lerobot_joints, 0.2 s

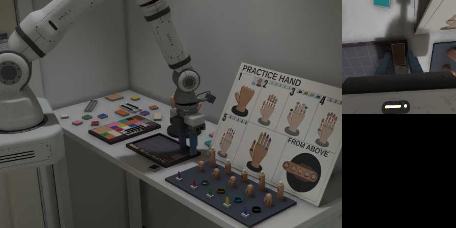R joints 8 46 112 0 21 -26, 541 -67 25, 0 0 -100, 30 -95 0, 37. Torso joints 522. Base. Camera -34 -1532 737, 31 88 -35, 94 -35 -4
{"j1.pos": 7.9, "j2.pos": 46.5, "j3.pos": 112.3, "j4.pos": 0.0, "j5.pos": 21.2, "j6.pos": -25.6, "grip.pos": 34, "t1.pos": 521.5, "forward.pos": 0.0, "left.pos": 0.0, "turn_left.pos": 0.0}

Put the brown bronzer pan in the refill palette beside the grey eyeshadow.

{"j1.pos": 6.2, "j2.pos": 43.8, "j3.pos": 114.3, "j4.pos": 0.0, "j5.pos": 21.9, "j6.pos": -24.9, "grip.pos": 34, "t1.pos": 521.6, "forward.pos": 0.1, "left.pos": 0.0, "turn_left.pos": 0.0}
